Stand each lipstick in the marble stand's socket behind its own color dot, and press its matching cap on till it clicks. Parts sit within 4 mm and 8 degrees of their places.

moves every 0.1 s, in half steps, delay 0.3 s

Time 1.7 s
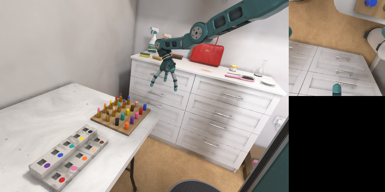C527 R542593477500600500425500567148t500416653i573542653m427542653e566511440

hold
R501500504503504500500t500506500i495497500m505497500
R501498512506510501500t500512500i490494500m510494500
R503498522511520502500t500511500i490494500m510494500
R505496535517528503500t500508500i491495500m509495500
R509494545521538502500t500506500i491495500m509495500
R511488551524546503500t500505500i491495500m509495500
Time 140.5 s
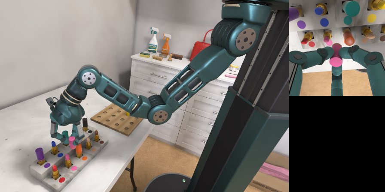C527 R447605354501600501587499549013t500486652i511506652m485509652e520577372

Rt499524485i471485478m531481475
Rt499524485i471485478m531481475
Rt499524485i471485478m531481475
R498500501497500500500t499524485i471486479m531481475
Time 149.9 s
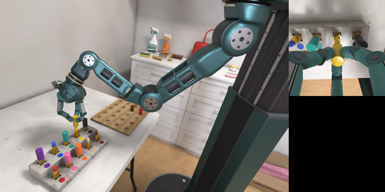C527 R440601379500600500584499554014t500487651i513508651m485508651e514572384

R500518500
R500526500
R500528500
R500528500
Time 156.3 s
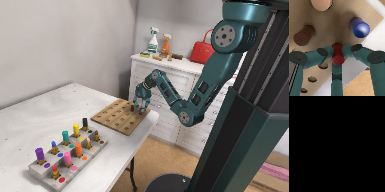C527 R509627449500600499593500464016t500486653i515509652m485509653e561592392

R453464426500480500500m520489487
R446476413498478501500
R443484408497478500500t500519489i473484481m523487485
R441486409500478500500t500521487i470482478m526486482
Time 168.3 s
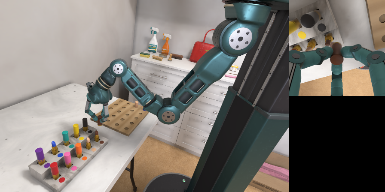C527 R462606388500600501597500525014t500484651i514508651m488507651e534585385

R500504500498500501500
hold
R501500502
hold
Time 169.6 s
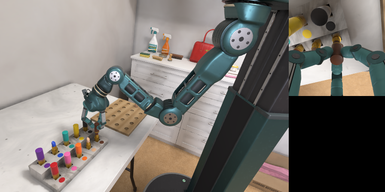C527 R461612384500600500596500528014t500484651i514508651m488507651e535586383

R500528500
R500530500
R500530500
R503538500m528483478
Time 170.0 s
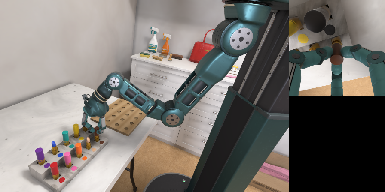C527 R460618384500600500596500528014t500484651i514508651m488507651e538587383

R503538500
hold
hold
hold
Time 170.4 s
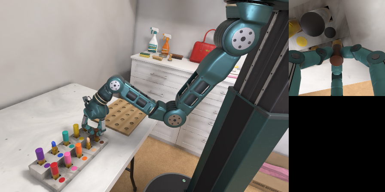C527 R460621384498600500596502528013t500484651i513508651m488507650e539587383

R503516500t500512494i484491491m516491491
R503506500t500501500i499500500m501500500
R500506500t500499500i501500500m499500500
R500506500t500499500i501500500m499500500
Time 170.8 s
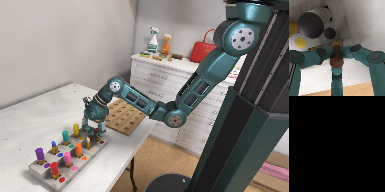C527 R460622384498600500596502528013t500484651i513508650m488507650e539588383

R502502499t500498500i501500500m499500500
R502496499t500498500i501501500m499501500
R500488500t500490500i508505500m490505500
R500478503t500490501i509505501m490506501
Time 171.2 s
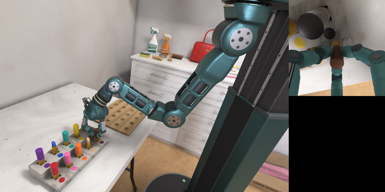C527 R460622384500600500596500528018t500482651i515509651m486508651e539588383

R502462506t500493501
R509448513
R526448533500504500500
R539458556499510498500
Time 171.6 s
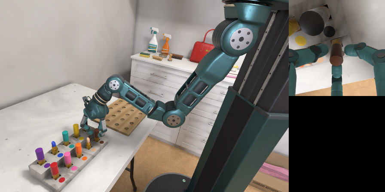C527 R460620384500600500596500528034t500474652i522512652m479512651e538587383

R551476572499512498500
R557492582502512499500
R560504585502512499500
R559510584502514499500
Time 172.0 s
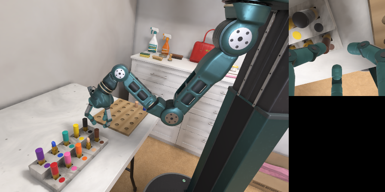C527 R465609391499600500597501525040t500471652i525514652m475514652e538587386

R559510584500514500500
R560510585499512498500
R560510585500512497500
R559512584502514499500
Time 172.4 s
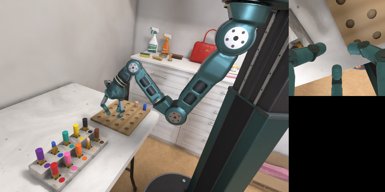C527 R478609409499600500599501516040t500471652i525514652m475514652e546589390

R559510584502514499500
R560510585502512499500
R560510585502512499500
R559510584500514500500
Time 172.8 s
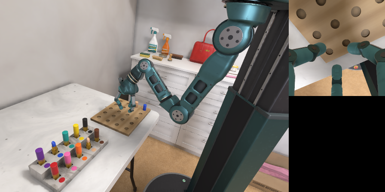C527 R491611427500600500600500506040t500471652i525514652m475514652e552590394

R557512582500514500500
R555516579502512499500
R547520567502510499500
R535522554502508499500
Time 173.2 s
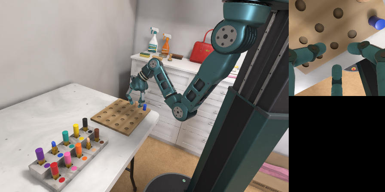C527 R504613445500600500600500496040t500471652i525514652m475514652e555590400

R523522533
R511520516502502499500
R503512505
hold
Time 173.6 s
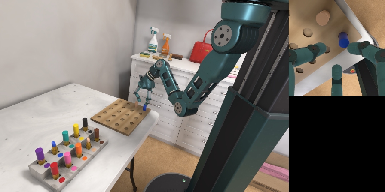C527 R514617460500600500599500488040t500471652i525514652m475514652e558589405

hold
R500518500t500502500i498499500m502499500
R502534499t500505500i496498500m504498500
R502536499
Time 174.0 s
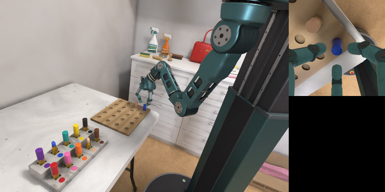C527 R515620462500600500599500487040t500471652i525514652m475514652e558589405

R500526500t500505500i496498500m504498500
R500514500t500505500i496498500m504498500
Rt500505500i496498500m504498500
Rt500505500i496498500m504498500
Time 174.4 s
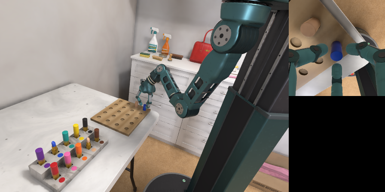C527 R516626462500600500599500487033t500475652i522513652m478513652e559589403

Rt500505500i496498500m504498500
Rt500505500i496498500m504498500
Rt500505500i496498500m504498500
Rt500501500i499499500m501499500
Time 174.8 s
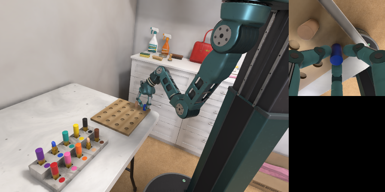C527 R516627462500600500599500487022t500482652i518510652m483510652e559590403

R500498500t500510495i487493493m513492493
R499482498t500520488i476486483m525486483
R495462493t500526483i469482475m532482475
R480444475500496500500i470483476
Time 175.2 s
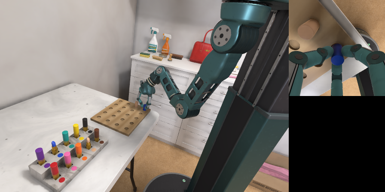C527 R516627462500600500599500487018t500484653i515509653m484509653e559590403

R463438455500490500500t500524485i470483478
R447450435500488500500
R435466421498486501500
R430478415498484501500
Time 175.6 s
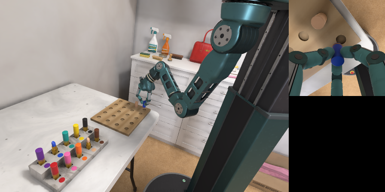C527 R513618459500600501599500490013t500487652i513508651m486508652e558589404

R429482413498484501500
R429484413500484500500
R429484416500484500500
R430484415498484501500
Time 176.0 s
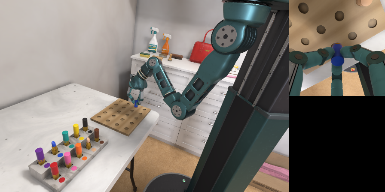C527 R499611442500600501600500501013t500487652i513508651m486508652e554589400

R430484415498484501500
R430484415498482501500
R428484414498482501500
R429484413498484501500
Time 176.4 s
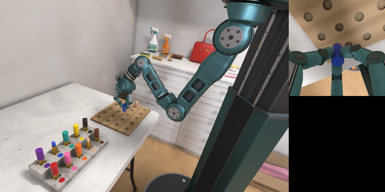C527 R484608423500600501599500512013t500487652i513508651m486508652e547589396

R430484415500484500500
R430484415500484500500
R429484413498484501500
R430484415498484501500
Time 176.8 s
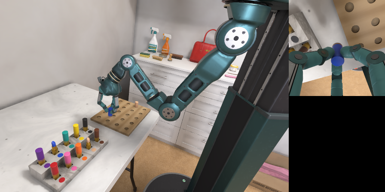C527 R470605407500600500597500523013t500487652i513508651m486508652e537586392

R430484415498484501500
R430482415500484503500
R430484415501484502500
R430486415500484500500
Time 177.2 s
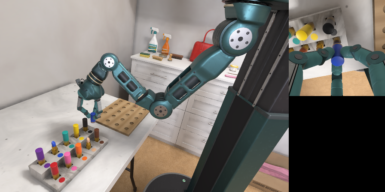C527 R455602388501600500594499535013t500487652i513508651m486508652e525581386

R431488416498484501500
R439496428498486501500
R451508441500488503500
R469516463
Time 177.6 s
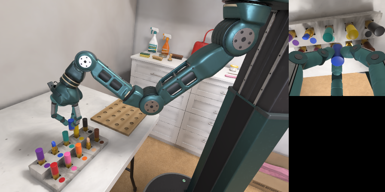C527 R440598369501600501589499546013t500487652i513508651m486508652e513572379

R486520483498496501500
R496514498
R501506502
hold
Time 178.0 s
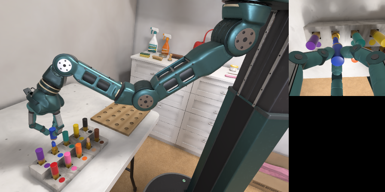C527 R429600356500600501584499553013t500487652i513508651m486508652e506564373

hold
R497504500
R497510500
R499518498
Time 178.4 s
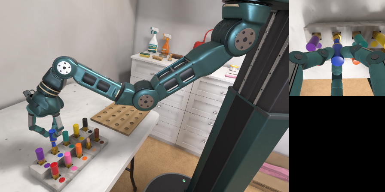C527 R429601356500600500584500554013t500487652i513508651m486508652e506564373

R500526500
R500528500
R501528502
R500526500
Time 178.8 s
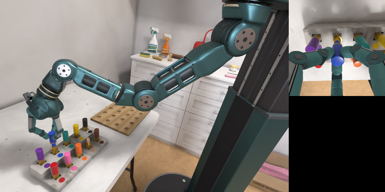C527 R429604356500600500584500554013t500487652i513508651m486508652e506564373

R500528500
R500528500
R500532500
R501532502
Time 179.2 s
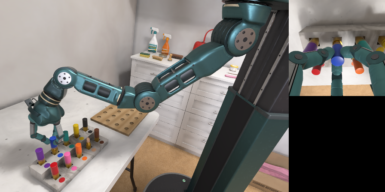C527 R428610356500600500584500554013t500487652i513508651m486508652e507566373

R504540502
R503540500i470483477m530483478
hold
hold
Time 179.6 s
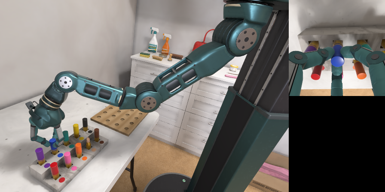C527 R428613356498600500584502554013t500487651i514508651m486508651e508566373

hold
R506520501t500518490i477487485m523487485
R506506501t500506497i491495496m509495496
R503506500t500499500i500500501m500500501
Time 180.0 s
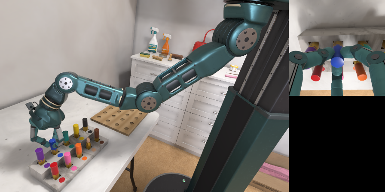C527 R428613356498600500584502554013t500487651i513508651m486508651e508566373

Rt500499500i501500500m499500500
R503504500t500499500i501501500m499500500
R500500500t500498500i501501499m499501499
R500490500t500493500i504503500m496503500
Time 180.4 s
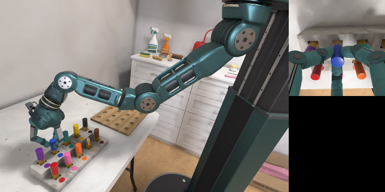C527 R428613356500600500584500554017t500485652i515509652m485509652e508566373

R501480502t500487500i510506500m489506500
R506462508500502500500i508505501m492505501
R511450519
R528456544500504500500
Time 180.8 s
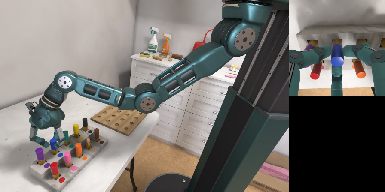C527 R429612356500600500584500554025t500479652i518510651m482511651e508566373

R545470568500508500500
R554488584500510500500
R558502589500510500500
R558508589500510497500
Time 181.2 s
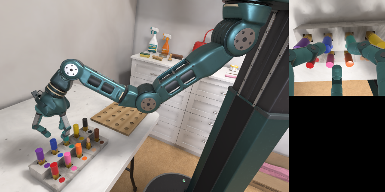C527 R433603362500600500585500552041t500471652i525514652m475514652e509568375

R558510589500508497500
R558512589502508499500
R559512588500510500500
R558510589500510500500
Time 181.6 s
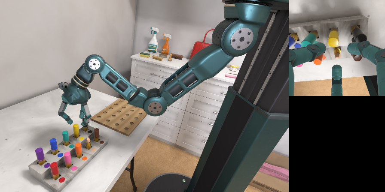C527 R445603382500600500589500545041t500471652i525514652m475514652e518576383

R559510591500510497500
R558510589500510497500
R558510589502510499500
R558510589500510500500
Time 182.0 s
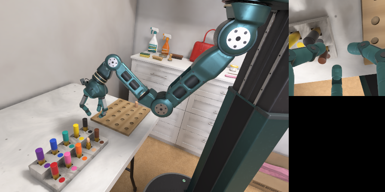C527 R456605398499600500592501540041t500471652i525514652m475514652e528581391

R559510588500510500500
R558510589502508499500
R559510591502508499500
R559512591500510500500
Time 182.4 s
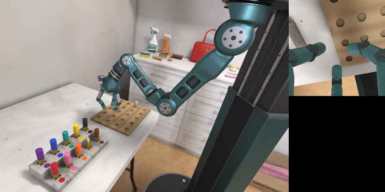C527 R470607420499600500595501532041t500471652i525514652m475514652e536584398

R559512588499510498500
R558510589500510497500
R558510589502510499500
R556514587502510499500
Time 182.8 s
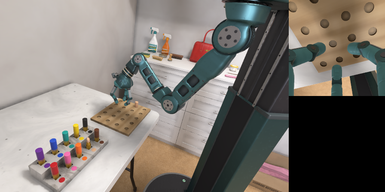C527 R483610440499600500597501525041t500471652i525514652m475514652e542585404

R553520583502508499500
R544528569502508499500
R534532552500506500500
R521532529
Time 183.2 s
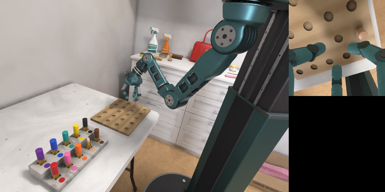C527 R496613459500600500598500519041t500471652i525514652m475514652e546584412

R509526513503502500500
R502516503
hold
hold
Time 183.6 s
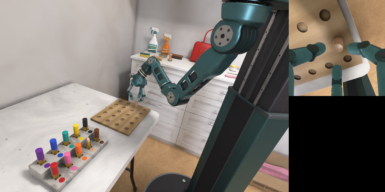C527 R502618468500600499599500515041t500471652i525514652m475514652e550582417

hold
R499516498t500504500i496498500m504498500
R499530498
R499532498i496498500m504498500
R499526498t500504500i496498500m504498500
